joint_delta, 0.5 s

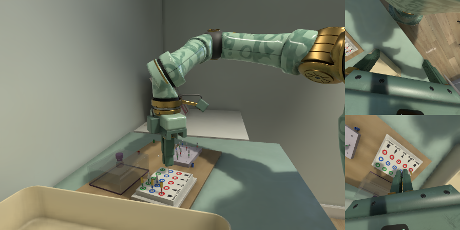R joints -47 109 47 116 119 -88 67, 433 -372 107, -1 -1 -100, 0 100 -1, 5. L joints 134 13 -81 119 -89 107 -106, 286 1 319, 0 0 -100, 0 100 0, 110. Torso joints 252. Base. Camera 611 65 335, -39 -89 -24, -92 40 0

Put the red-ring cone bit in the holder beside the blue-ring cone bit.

R476528473485460572482495 L498500499500499498500500 T501 B500500500
